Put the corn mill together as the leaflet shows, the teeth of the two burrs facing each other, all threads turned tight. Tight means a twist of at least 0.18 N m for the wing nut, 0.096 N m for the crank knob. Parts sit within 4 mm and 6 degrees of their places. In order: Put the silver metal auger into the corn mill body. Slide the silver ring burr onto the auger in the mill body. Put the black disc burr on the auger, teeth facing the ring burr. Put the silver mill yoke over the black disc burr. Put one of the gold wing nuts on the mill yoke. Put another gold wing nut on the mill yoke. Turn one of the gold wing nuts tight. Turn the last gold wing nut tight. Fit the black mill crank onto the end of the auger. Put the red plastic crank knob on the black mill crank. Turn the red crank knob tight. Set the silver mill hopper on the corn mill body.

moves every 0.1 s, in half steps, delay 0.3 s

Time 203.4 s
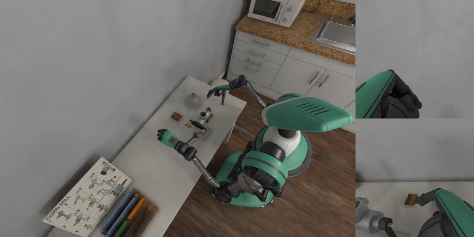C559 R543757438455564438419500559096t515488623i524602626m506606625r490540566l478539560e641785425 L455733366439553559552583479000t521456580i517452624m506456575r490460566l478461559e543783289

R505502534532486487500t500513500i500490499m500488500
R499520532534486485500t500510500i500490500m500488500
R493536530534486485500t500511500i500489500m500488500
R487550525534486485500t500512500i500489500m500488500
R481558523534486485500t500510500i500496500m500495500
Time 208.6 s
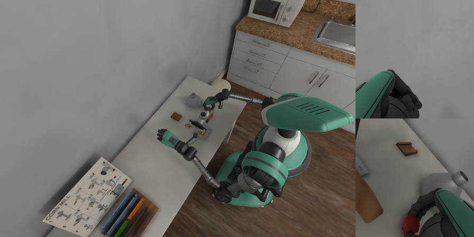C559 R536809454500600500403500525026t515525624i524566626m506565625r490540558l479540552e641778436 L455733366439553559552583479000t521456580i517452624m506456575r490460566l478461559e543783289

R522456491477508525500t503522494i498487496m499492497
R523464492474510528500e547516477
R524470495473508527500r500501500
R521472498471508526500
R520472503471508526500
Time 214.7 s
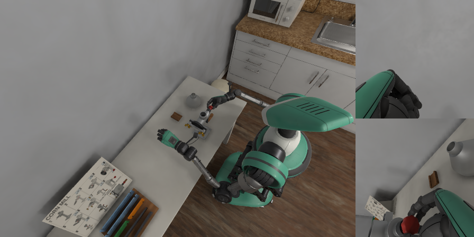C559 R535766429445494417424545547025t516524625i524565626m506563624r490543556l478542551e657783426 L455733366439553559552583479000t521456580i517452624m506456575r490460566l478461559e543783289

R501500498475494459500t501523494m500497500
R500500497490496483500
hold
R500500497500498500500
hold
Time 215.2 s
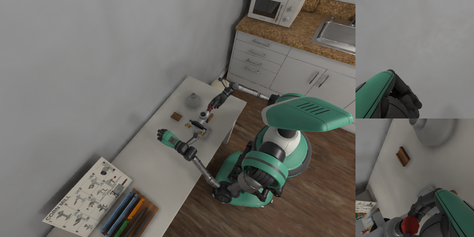C559 R535766428444494417456587523025t516523625i524564626m506563625r490543556l478542551e651775439 L455733366439553559552583479000t521456580i517452624m506456575r490460566l478461559e543783289

R501502498
R503502500
R503502502
R505502506
R507502508
R505502506
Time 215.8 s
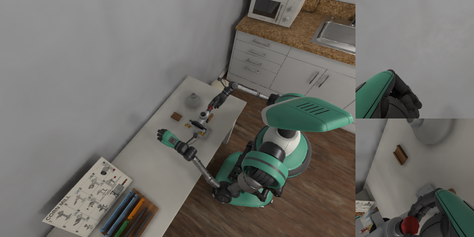C559 R535766428445495417458588523025t515523625i524564626m506563625r490543556l478542551e651774439 L454733366439553559552583480000t521456580i517452624m506456575r490460566l478461559e543783289

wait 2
R502502501t501512497i499494498m500498499
R498502499t501500500i500499500m500499500
R498502499t500499500i500501500m500501500
Rt500499500i500502500m500502500
Rt500499500i500503500m500503500
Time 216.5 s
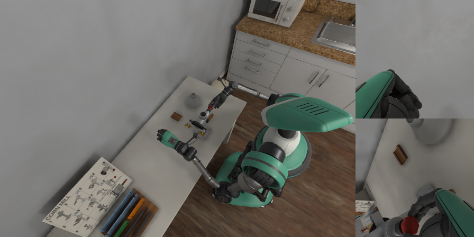C559 R536766429445495417457588522026t515523625i524565626m506564625r490543556l478542551e651774439 L454733366439553559552583480000t521456580i517452624m506456575r490460566l478461559e543783289

R502500501t500499500i500503500m500504500
R509500512t500494499i500509500m500510500r500498503l500499503
R518500523t500493499i499509500m500510500r500497504
R522500531t500497500r500498507l501498506
R520498530t500501500
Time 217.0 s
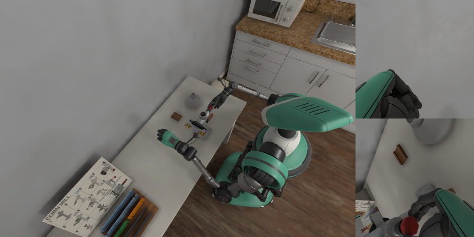C559 R535766428445494417457588522031t516520625i524567626m506566625r490543556l478542551e651775439 L455733366439553559552583479000t521456580i517452624m506456575r490460566l478461559e543783289

R513498520r500500504l500500503
Rr500500502l500500502
Rr500500502l500500502
Rr500500502
hold
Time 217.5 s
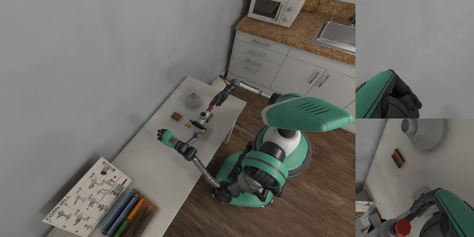C559 R540766435445494417457588522045t515516625i523577626m506576626r490541563l479539557e654773440 L455733366439553559552583479000t521456580i517452624m506456575r490460566l478461559e543783289

Rt504502500i501504500m500501500
Rt529517498i502522498m500512502r500499507l500500501
Rt549539486i502541490m500534501r498507532l500499514
Rt548558468i502555477m499557491r494547553l492521541
Rt521566456i501542477m498556482r491592534l481564538
Rt493555460m498543475r490595501l479578514
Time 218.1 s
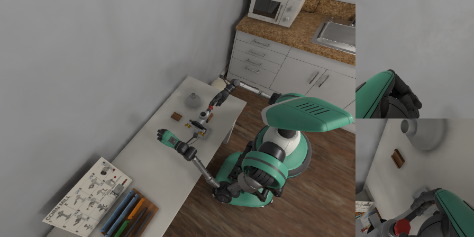C559 R540766435445494417457588522047t532524625i525589625m506583627r490539570l478539560e654773440 L455733366439553559552583479000t521456580i517452624m506456575r490460566l478461559e543783289

Rt486531477i500509491m499522482r499562478l486561489
Rt491510493i499500500m500508492l496525486
Rt498493507i494478518m499480514r503497502l500505496
Rt494478513i491445528m499431521r503452520l503483510
Rt483465513i492420522m501400489r506409501l512441509
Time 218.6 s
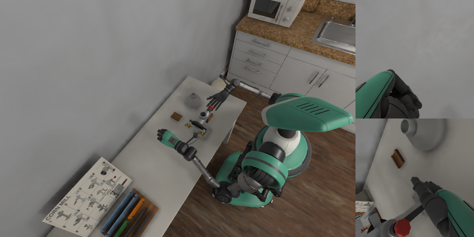C559 R540766435445494417457588522029t562601575i526639601m504650605r480638605l459612595e654773440 L455733366439553559552583479000t521456580i517452624m506456575r490460566l478461559e543783289

Rt470456502i497431508m503417460r507410463l517424480
Rt470462496i500459498m503458455r505446451l514443462
Rt478475493i501484497m501490477r502485467l509477461
Rt489488496i500493498m500498493
Rt497498497i500497499m500500495r500500494
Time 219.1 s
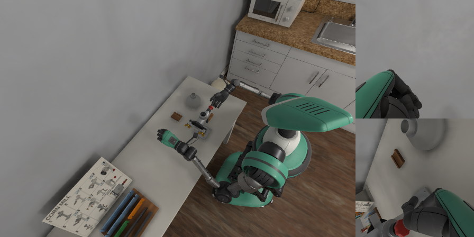C559 R540766435445494417457588522000t538563587i517558627m505548592r489545590l471547589e654773440 L455733366439553559552583479000t521456580i517452624m506456575r490460566l478461559e543783289

R497500500503504502500t499499499i500498499m500500495r500500495
R494498501512512507500t499499498
R492496501521518508500
R489494502524520511500t499500499
R489494502524520511500i500502501
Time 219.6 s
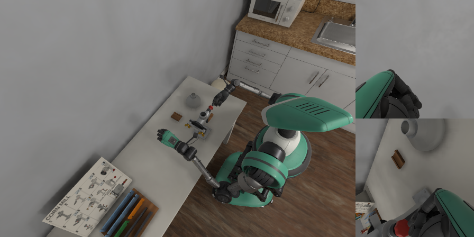C559 R539766435444495417457587524000t522544582i517548624m506544575r490540567l477538560e654773440 L455733366439553559552583479000t521456580i517452624m506456575r490460566l478461559e543783289

R489496502524520511500i500502501
R490496500524522511500
R488496499524522511500
R488496499523520509500
R487496500523520509500
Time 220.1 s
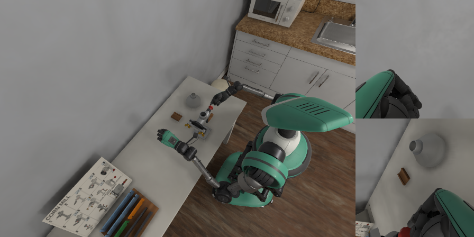C559 R536766436431506428456575549000t521544580i518547624m506543574r490540566l478538560e659774438 L455733366439553559552583479000t521456580i517452624m506456575r490460566l478461559e543783289

R490498500518516509500
R496498499
hold
hold
hold
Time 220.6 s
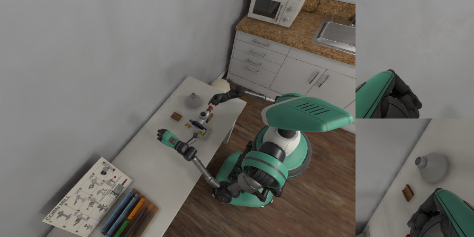C559 R533765436419513442460561569000t521544580i518548624m506543574r490540566l478538560e661776435 L455733366439553559552583479000t521456580i517452624m506456575r490460566l478461559e543783289

R493500490
R487500478501502498500
R493502470
R505506474
R514514478
R516516485
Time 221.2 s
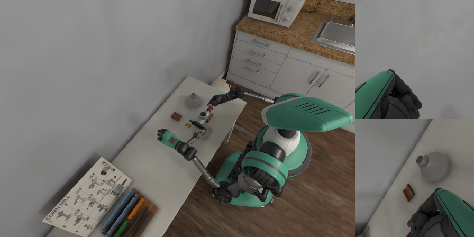C559 R531765434419513443461561569000t521544580i518548624m506543574r490540566l478538560e659777434 L455733366439553559552583479000t521456580i517452624m506456575r490460566l478461559e543783289

R518516486
R521510485i500497499
R522502484
R522494484i500495498
R518486486
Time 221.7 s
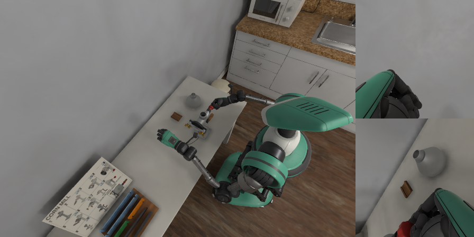C559 R534769429419514443462561569000t521544580i517551625m506543574r490540566l478538560e662778431 L454733366439553559552583479000t521456580i517452624m506456575r490460566l478461559e543783289

R516478489
R510474493i501493498
R502470497
R495466504i501490497
R486462509i502488497
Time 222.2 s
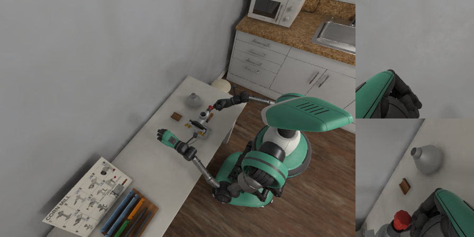C559 R539768426419514443462561569000t521544580i516555626m506543574r490540566l478538560e666778429 L454733366439553559552583479000t521456580i517452624m506456575r490460566l478461559e543783289

R476462515i502487496
R466462522i502486496
R460464527i502486496
R496500499500500500500i503485495 B500500500
Ri503484494
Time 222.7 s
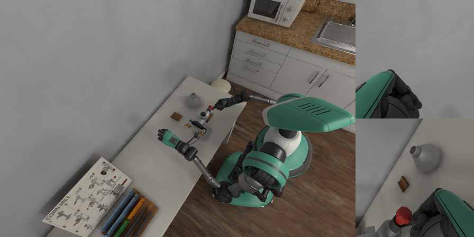C559 R540766425420517442464564568000t521544580i516555626m506543574r490540566l478538560e665777431 L456732366438552559551583480000t521456580i517452624m506456575r490460566l478461559e543783289

Ri503485494
Ri499500500
Ri499503501
R502496501i499505502
R500490503i498508503
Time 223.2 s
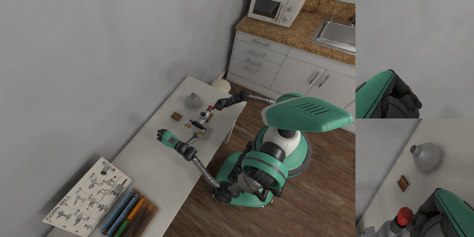C559 R539766425421517441464564568000t521543580i519537620m506543574r490540566l478538560e664777432 L454733366439553559552583479000t521456580i517452624m506456575r490460566l478461559e543783289

R496482502i498508503
R492478507i498508503
R487478510i498508503
R483482513
R480488513i498507502
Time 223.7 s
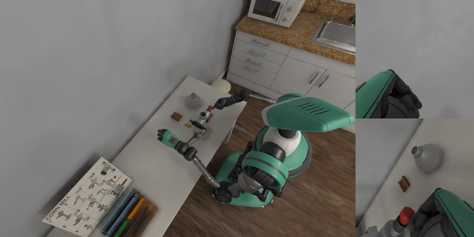C559 R539763425421517442464564568000t521544580i518542622m506543574r490540566l478538560e664777432 L455733366439553559552583479000t521456580i517452624m506456575r490460566l478461559e543783289

R478494513
R478500513
R478508513i498509503
R480516513i498505502
R484522511i498509502
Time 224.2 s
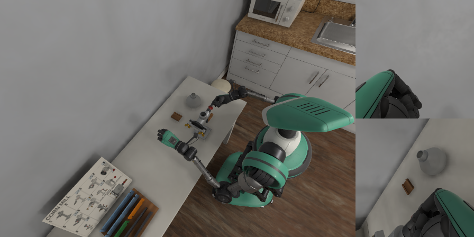C559 R535759428421517442464564568000t521544580i518545623m506543574r490540566l478538560e658776435 L455733366439553559552583479000t521456580i517452624m506456575r490460566l478461559e543783289

R492524507i500499499
R498524503i500501500
R503524500i501494499
R506524495
R512520491
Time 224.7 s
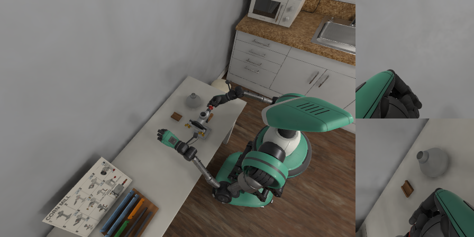C559 R531763431421517441464564568000t521544580i516554626m506543574r490540566l478538560e655777435 L455733366439553559552583479000t521456580i517452624m506456575r490460566l478461559e543783289

R516516489
R520512487i499500500
R521506485i500499500
R522498484i500498499
R522492484
